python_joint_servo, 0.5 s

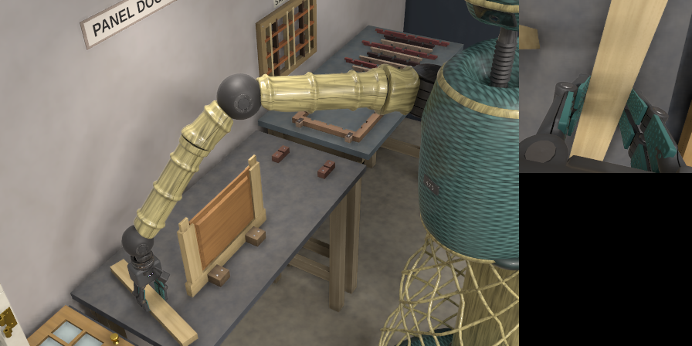R joints 103 10 8 65 -16 -39 -105, 912 -291 35, 1 0 -100, 94 34 1, 49. Torso joints 790. Base. Camera 965 976 1397, -25 -75 -61, -93 36 -7
arm.servo_j([1.794, 0.177, 0.145, 1.127, -0.288, -0.680, -1.831])
arm.gripper.move(0.049)
torso.move(0.790)
base.move(0.000, 0.000, 0.000)

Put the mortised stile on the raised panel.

arm.servo_j([1.919, 0.192, 0.100, 1.223, -0.250, -0.674, -1.701])
arm.gripper.move(0.040)
